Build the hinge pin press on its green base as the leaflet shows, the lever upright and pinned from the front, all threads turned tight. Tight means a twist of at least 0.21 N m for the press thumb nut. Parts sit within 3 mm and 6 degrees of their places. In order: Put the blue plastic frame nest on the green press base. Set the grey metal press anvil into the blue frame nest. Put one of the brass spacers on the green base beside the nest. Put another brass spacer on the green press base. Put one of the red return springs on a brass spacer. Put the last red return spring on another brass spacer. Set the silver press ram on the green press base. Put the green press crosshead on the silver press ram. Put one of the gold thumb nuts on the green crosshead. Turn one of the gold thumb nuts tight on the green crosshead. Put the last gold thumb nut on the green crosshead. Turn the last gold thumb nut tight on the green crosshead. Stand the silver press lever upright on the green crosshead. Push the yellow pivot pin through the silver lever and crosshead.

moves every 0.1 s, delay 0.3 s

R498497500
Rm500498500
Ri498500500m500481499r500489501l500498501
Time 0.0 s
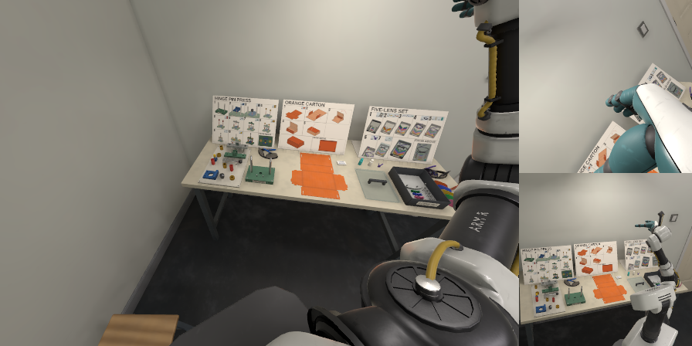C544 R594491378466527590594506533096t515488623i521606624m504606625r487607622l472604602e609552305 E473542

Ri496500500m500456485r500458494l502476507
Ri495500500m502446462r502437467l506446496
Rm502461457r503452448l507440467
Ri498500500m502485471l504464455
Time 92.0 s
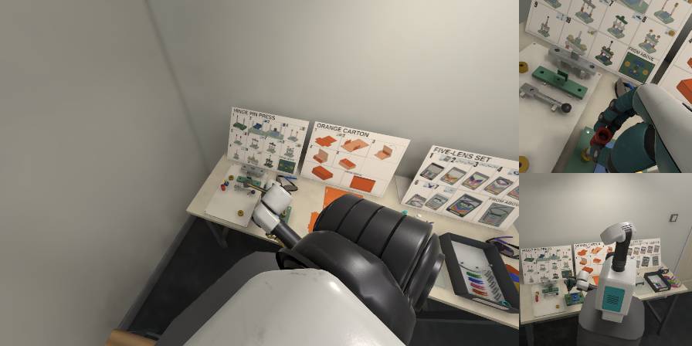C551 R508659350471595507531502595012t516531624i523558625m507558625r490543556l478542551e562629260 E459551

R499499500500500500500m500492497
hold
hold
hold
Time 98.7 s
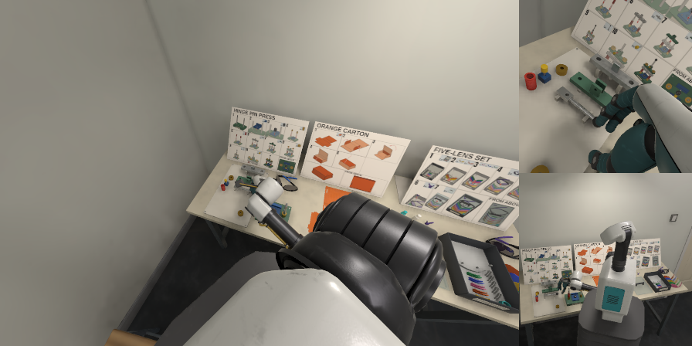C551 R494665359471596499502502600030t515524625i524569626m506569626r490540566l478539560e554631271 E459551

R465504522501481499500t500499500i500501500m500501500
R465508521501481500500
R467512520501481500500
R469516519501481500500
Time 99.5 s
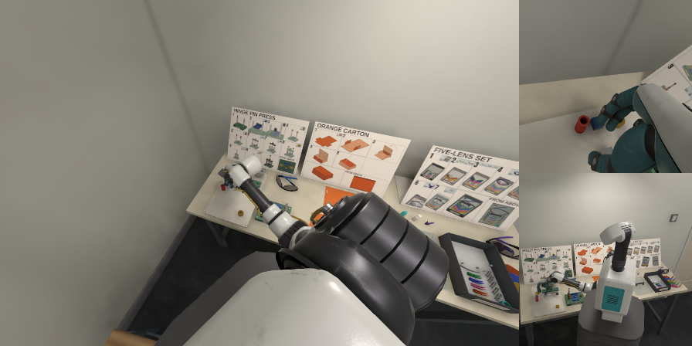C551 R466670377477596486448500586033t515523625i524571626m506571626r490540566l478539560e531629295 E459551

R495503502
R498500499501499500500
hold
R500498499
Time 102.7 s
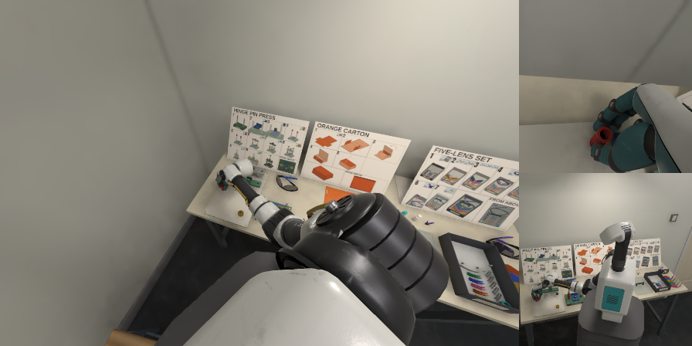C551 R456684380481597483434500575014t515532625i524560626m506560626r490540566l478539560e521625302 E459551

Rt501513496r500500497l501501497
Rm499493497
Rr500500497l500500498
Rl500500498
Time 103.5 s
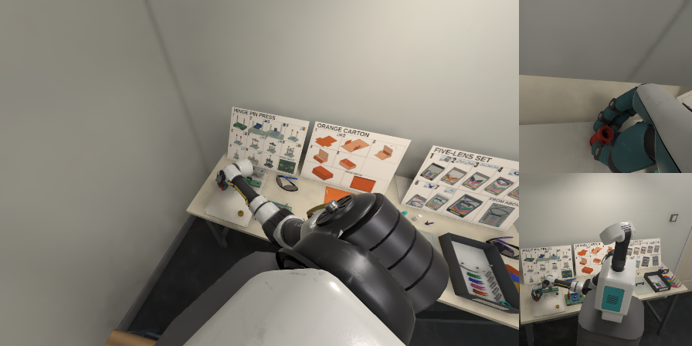C551 R456684380481597483434500575011t515534624i524560626m506560625r490540559l479539553e521625302 E459551

R500497499
R500490498
R502481498500502500500r500501499l500501499
R509472494500507500500
R517468490500513500500
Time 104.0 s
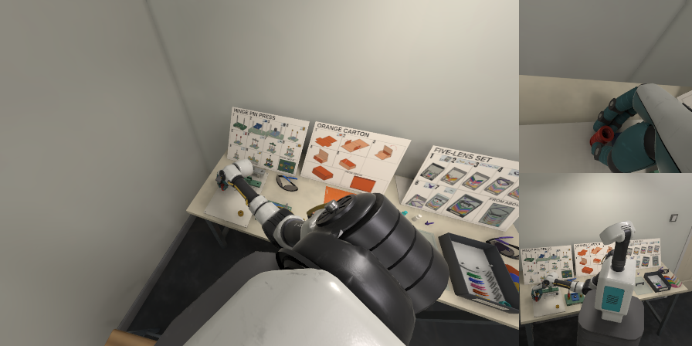C551 R456684380481597483434500575011t515534624i524560626m506560625r490542557l479540552e521625302 E459551

R522467486500517500500
R524466486500518500500
R524468485499518500500
R524469486499519500500
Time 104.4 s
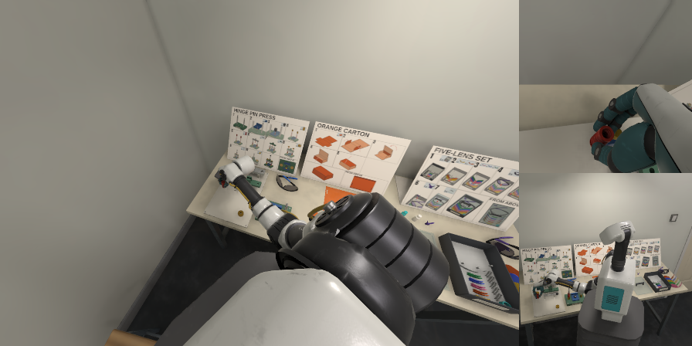C551 R460674378479597485442500581011t515534624i524560626m506560625r490542556l478541551e526628297 E459551

R525472485500519500500
R526474484500519500500
R528478483499519500500
R529481483499519500500
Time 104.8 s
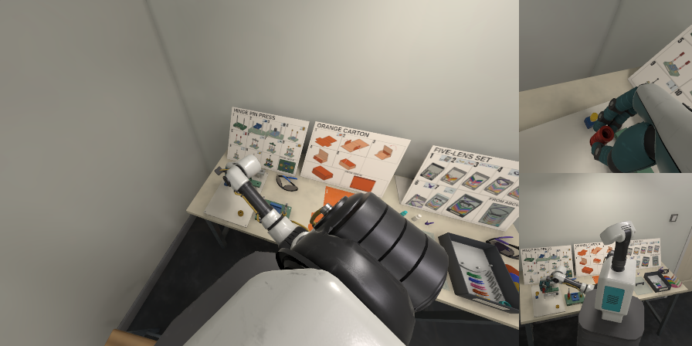C551 R470661373475597491466500594011t515534624i524560626m506560625r490542556l478541551e533631289 E459551

R531486483500519499500
R532489482500519499500t500512496
R533494480499519499500
R535497480499519500500
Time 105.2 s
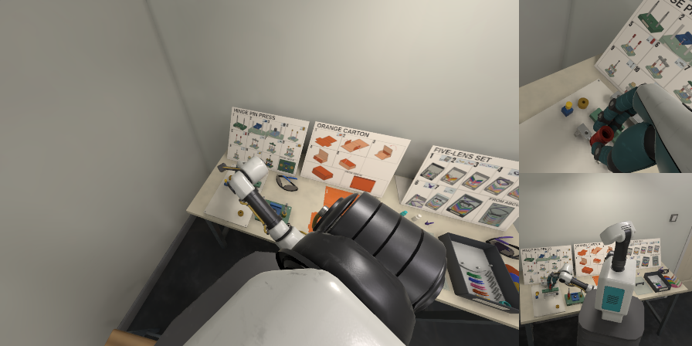C551 R482652367473596498492500600011t515534624i524560626m506560625r490542556l478541551e540633281 E459551

R535498480500519500500
R536498479500519499500
R535498479499519499500
R535497480499519499500
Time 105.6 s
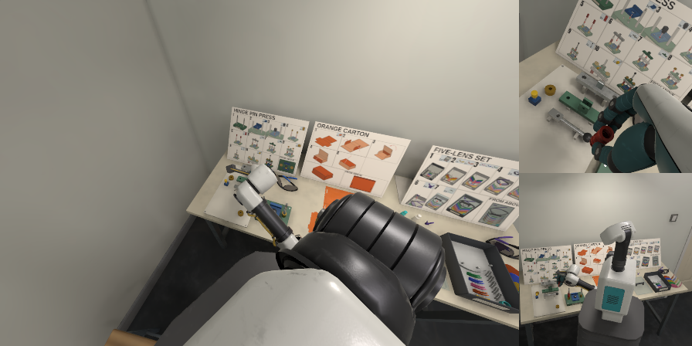C551 R496649360474596505520500598011t515534624i524560626m506561625r490542556l478541551e547633272 E459551

R535496480500519499500
R535495480500519499500
R534495480500519500500
R532495482499518500500
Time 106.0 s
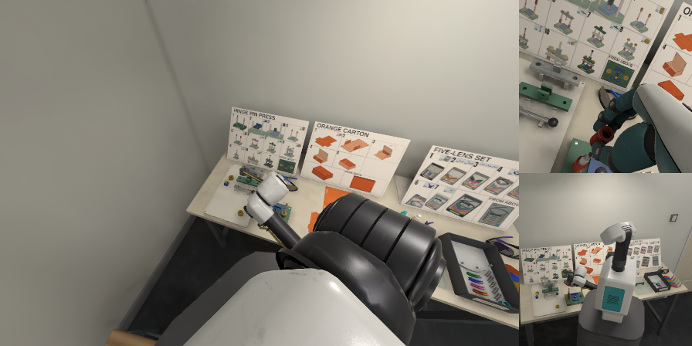C551 R512648352477596512546501589011t515534624i524560626m506561625r490542556l478541551e557631264 E459551

R526500485499514499500
R517506490499510499500
R508509495
R501508498
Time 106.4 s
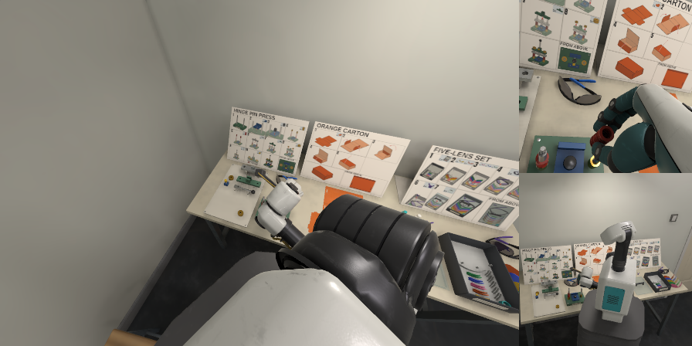C551 R527647344480596518568501573011t515534624i524560626m506561625r490542556l478541551e568626259 E459551

hold
R498501500
hold
hold
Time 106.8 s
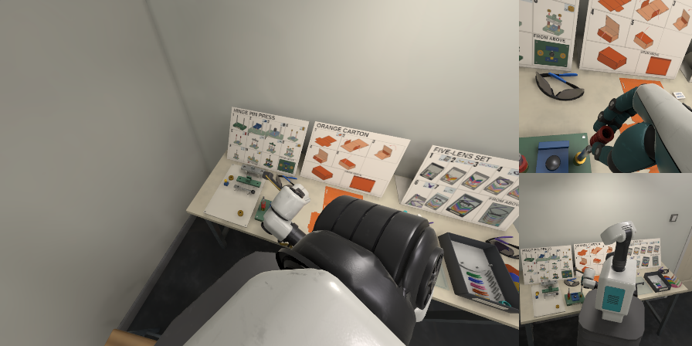C551 R532650341482597519575501566011t515534624i524560626m506561625r490542556l478541551e572624257 E459551

Rt499511496i498492497
hold
hold
R496499501
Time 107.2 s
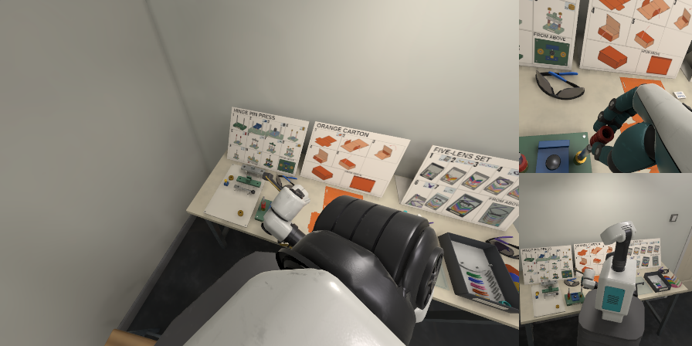C551 R532650341482597519575501567011t515534624i524560626m506561625r490542556l478541551e572624256 E459551

Rt502512497i499494498
hold
hold
R498499500500501499500
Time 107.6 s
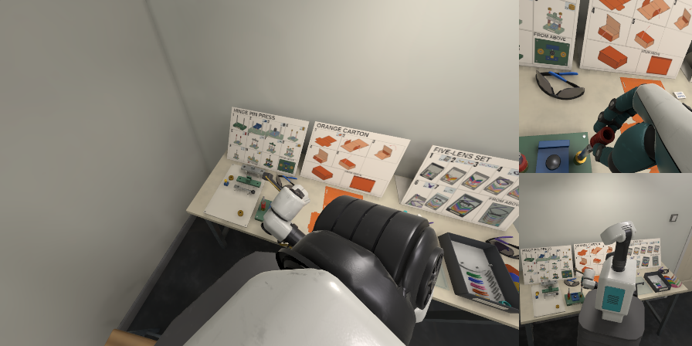C551 R532650342482597518575501567011t513534624i524559625m506560625r490542556l478541551e572624257 E459551

R497499501499501496500
R496499501498501494500
R496499501497500493500
R497500501497500494500
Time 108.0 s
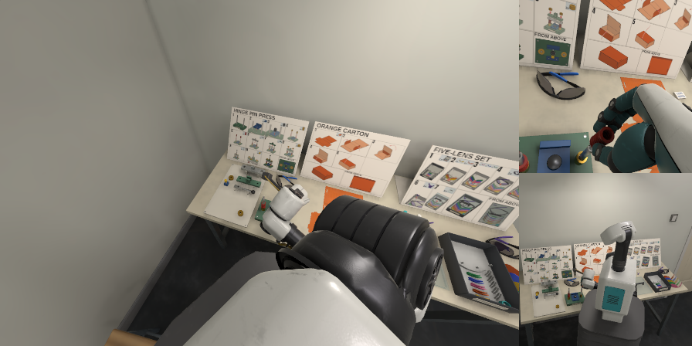C551 R532651342483597519575500566011t514534624i524559625m506560625r490542556l478541551e571624256 E459551

R498502500
R499503500
R499504500
R499505500
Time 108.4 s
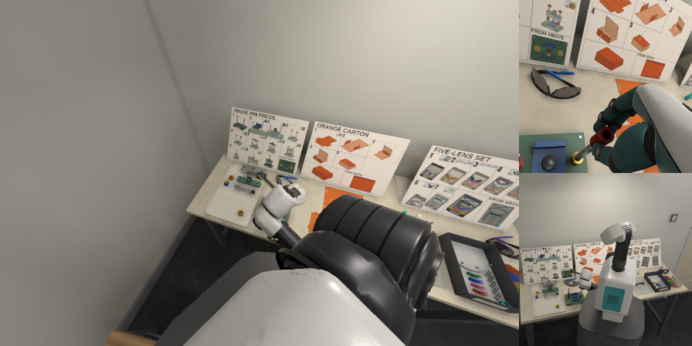C551 R531651342492598515575496566011t514534624i524559625m506560625r490542556l478541551e563628257 E459551

R498505499
R498504499
R498504500
R499504500
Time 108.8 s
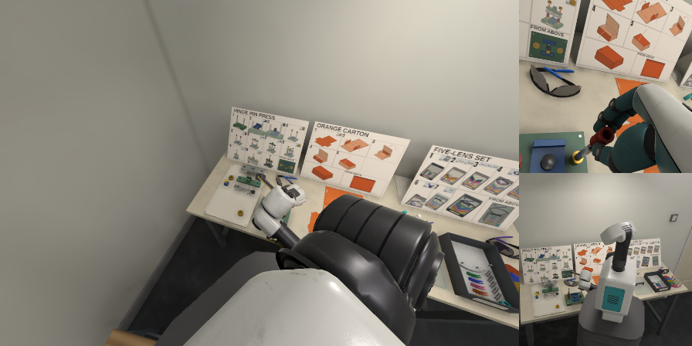C551 R531653342492599515575496566011t514534624i524559625m506560625r490542556l478541551e563628257 E459551

R499504500
R499504500
R498504500
R498504500
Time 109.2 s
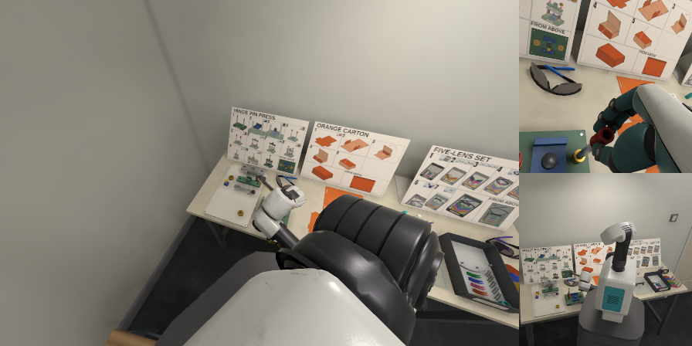C551 R531655342492599515575496566011t514534624i524559625m506560625r490542556l478541551e563628256 E459551

R498504500
R499504500
R499504500
R499503500
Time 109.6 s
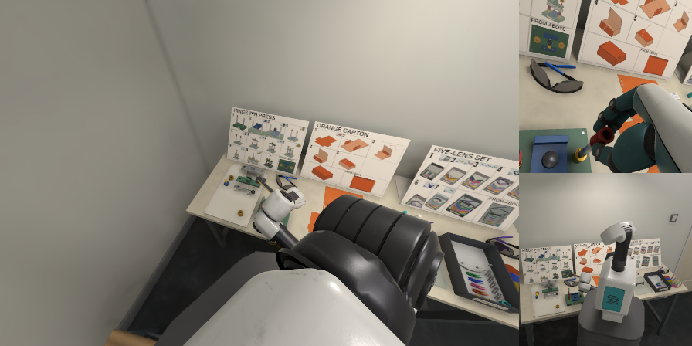C551 R531657342492599515575496566011t514534624i524559625m506560625r490542556l478541551e563628255 E459551

R498501500
hold
hold
R499505500
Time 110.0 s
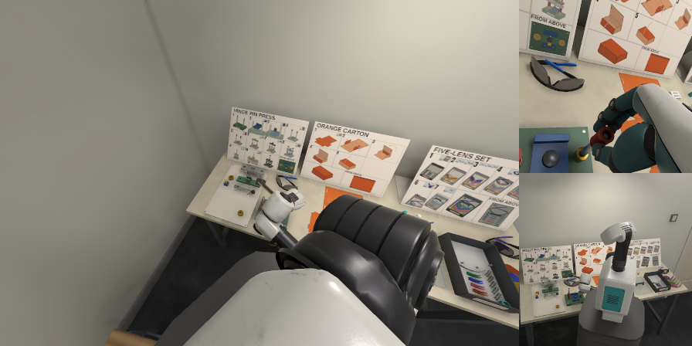C551 R531659342492599515575496566011t514534624i524559625m506560625r490542556l478541551e563628254 E459551

R499513500
R498520500
R498523500
R499522500
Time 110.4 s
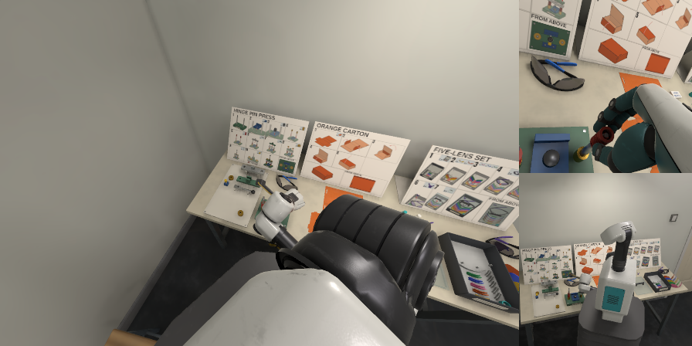C551 R531661342492599515575496566011t514534624i524559625m506560625r490542556l478541551e563628254 E459551

R499519500t503512496i498494498
R498514500
R498508500
R499503500
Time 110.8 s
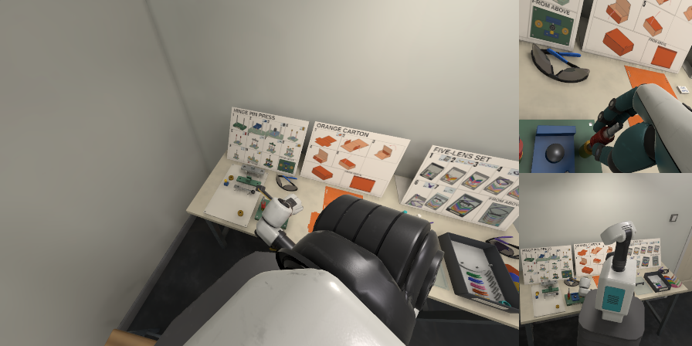C551 R531670342492599515575496566011t514534624i524559625m506560625r490542556l478541551e562627252 E459551

hold
hold
hold
R498499500499500499500t500506499i499496499m500497499
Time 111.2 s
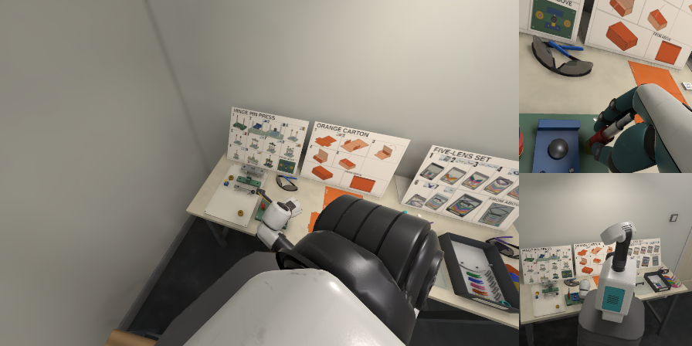C551 R531674342492599515575496566011t515534624i524559625m506560625r490542556l478541551e562627252 E459551

Rt499500500i500499500m500499500
Rt500498500i500502500m500502500
Rt500496500i500504500m500504500
Rt501492500i500508500m500508500r500499502l500499501
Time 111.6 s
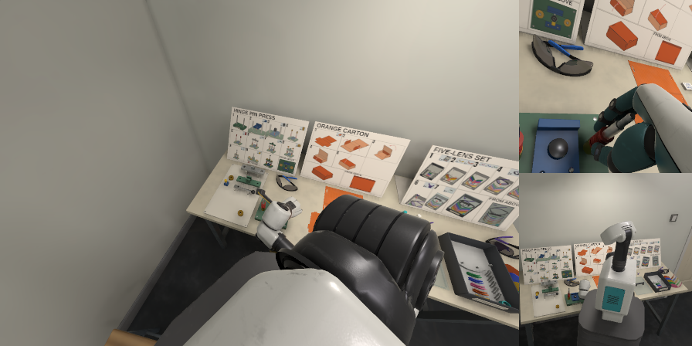C551 R531674342493599514575496566012t515533624i524560625m506560625r490542556l478541551e561628252 E459551

Ri500508500m500508500r500497503l501498505
Rt500496500i500505500m501504500r500499506l500499504
Ri500501500r500499504
R499494500l500500503
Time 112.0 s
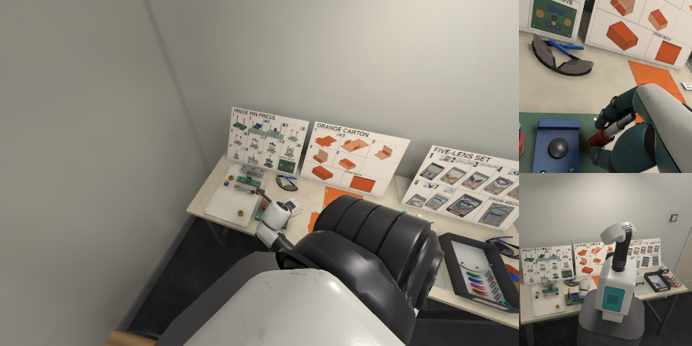C551 R531674342493599514575496566025t515527624i524566626m506567626r490542557l478541552e561628252 E459551

R500486498r500500502l500500503
R498477501500498500500r500500502
R494469509500496499500r500500502l501500502
R487469521499494498500t500501500m500499500r500500502l501499502
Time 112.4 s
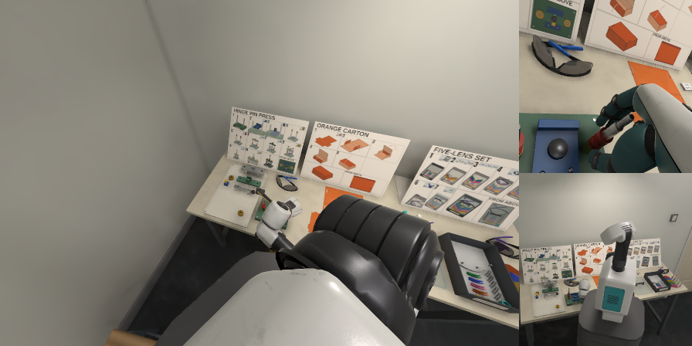C551 R531673342493599514575496566029t515525624i524569625m507569625r490540562l478540556e561628252 E459551

R479476535498492498500r500500502l501500501
R473486544497490498500t500501500i500499500l500500501
R472493547497490498500
R472496546497490497500t500501500i500499500m500499500
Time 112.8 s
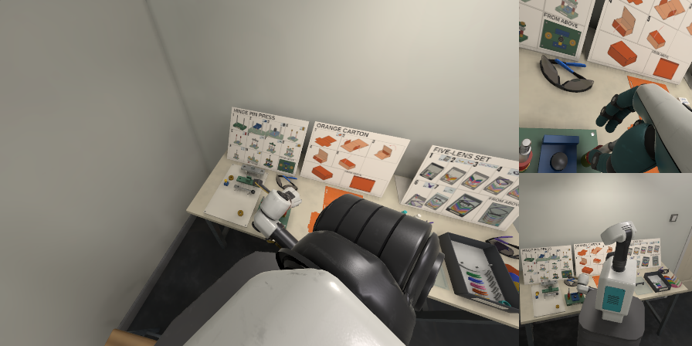C551 R528662348493599513571496571029t515525624i524569625m507569625r490540565l479539559e561629258 E459551

R472498546498490498500
R472499545498490498500i500499500
R473500545498490498500
R474502545498490498500t500501500m500499500
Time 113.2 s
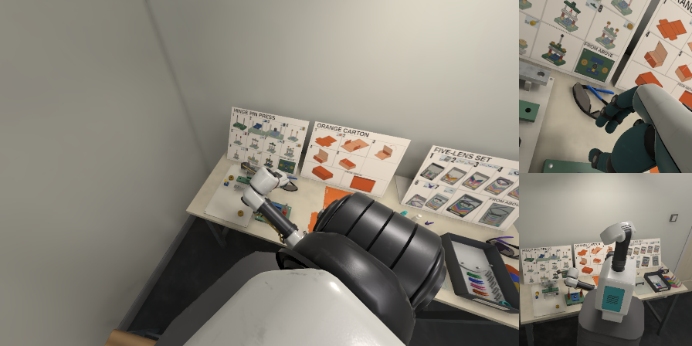C551 R517659366495600507559497580027t515526624i524568625m507568625r490540566l478539560e552632277 E459551

R475504544499490498500
R475506543499490498500
R475508541499490498500
R478509535499492499500
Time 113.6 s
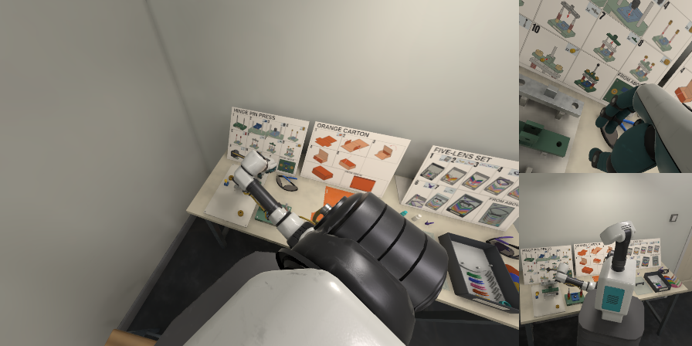C551 R506661385498600503547499588025t515527624i524567625m507567625r490540566l478539560e539630293 E459551

R482508528499493499500
R487506519499495499500
R492503511
R496501505501499500500
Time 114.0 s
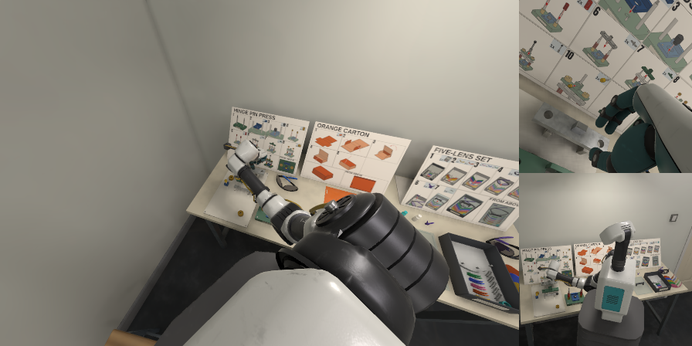C551 R497664401500600500535500594025t515527624i524567625m507567625r490540566l478539560e527624306 E459551

R499499501
hold
hold
hold
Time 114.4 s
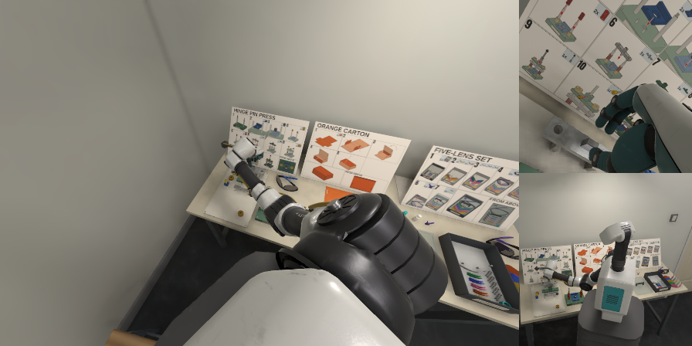C551 R494666406501600499532501595025t515527624i524567625m507567625r490540566l478539560e522621310 E459551

hold
R501498498
hold
R501498498
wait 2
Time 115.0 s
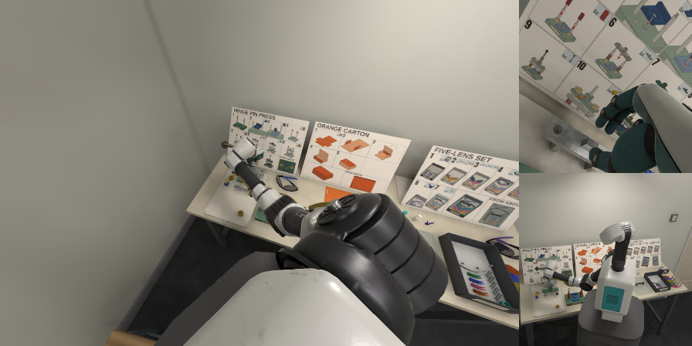C551 R494666406501600499532500595025t515527624i524567625m507567625r490540566l478539560e522621310 E459551

hold
R501504498
R501510498
R501513498501500501500
R500512498
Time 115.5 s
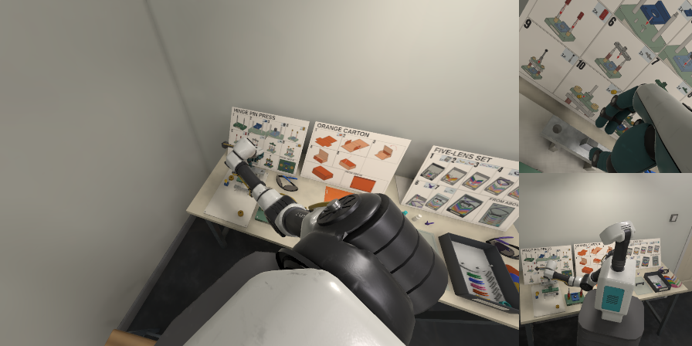C551 R494666406501600500532500595025t515527624i524567625m507567625r490540566l478539560e522621310 E459551

R500510498
R500506498
R500502499
hold
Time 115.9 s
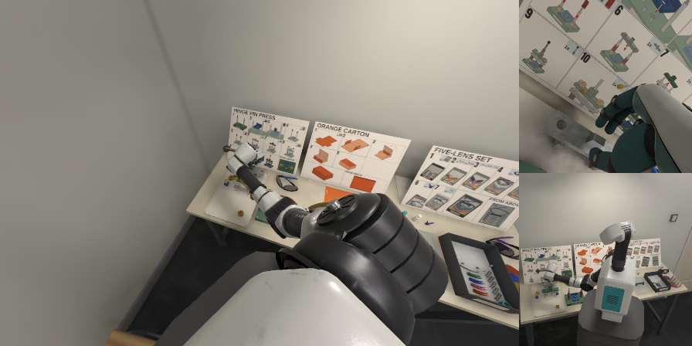C551 R494672406500600500532500595025t515527624i524567625m507567625r490540566l478539560e522621309 E459551

hold
Rt500505500i500495500m500495500
hold
Rt500505500i500494500m500495500
Rt499504500i500494500m500495500
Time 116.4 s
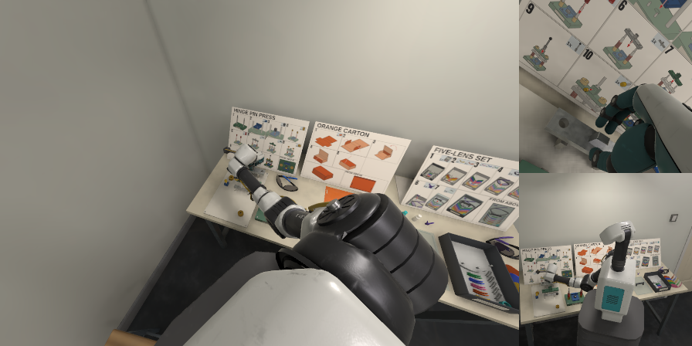C551 R495674406500600500532500595025t515527624i524567625m507567625r490540566l478539560e522621309 E459551

Rt499504500i500494500m500495500
Rt500504500i500494500m500494500
Rt500505500m500494500
Rt501505498i499497498m500498498
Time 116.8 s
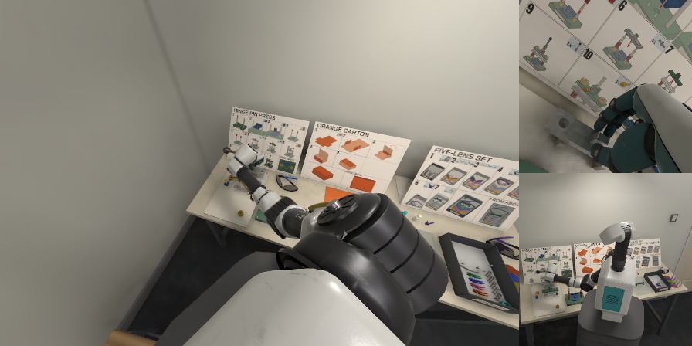C551 R494674406500600500532500595012t515533624i524560626m507560626r490540566l478539560e522621309 E459551

Rt501514495i498493497m499495496r500501498l501500498
Rt502522491i497490496m499491495r500500497
Rt502523491i498489496m499490495r500500497l501500497
Rt503522491i498488495m499489495r500500497
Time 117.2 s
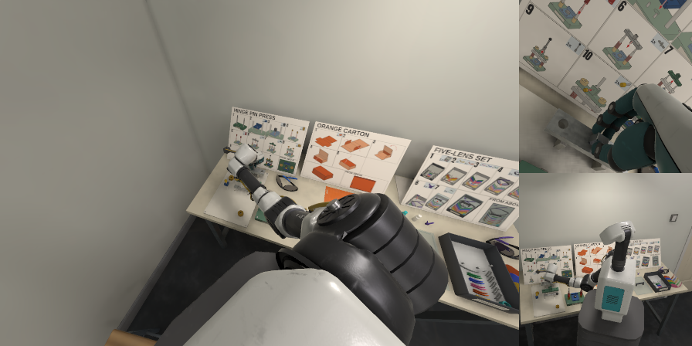C551 R494674406500600500532500595007t515534625i524556626m507556626r490540566l478539560e522621309 E459551

Rr500500497l501500498
Rr500500497l500500498
Rr500500497l500500498
hold
